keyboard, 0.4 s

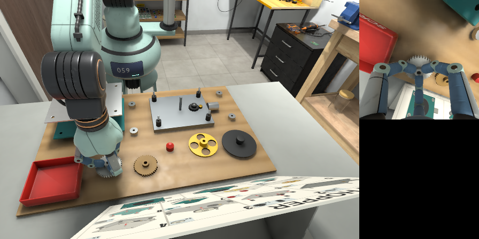R -152 434 269, 0 100 -1, 98 0 19, 13, tips 0 -15 132, 12 7 132, -13 7 132. Base. Camera 470, 3 71 71, 100 -5 0

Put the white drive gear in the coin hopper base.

> d39 r61 w49 x13
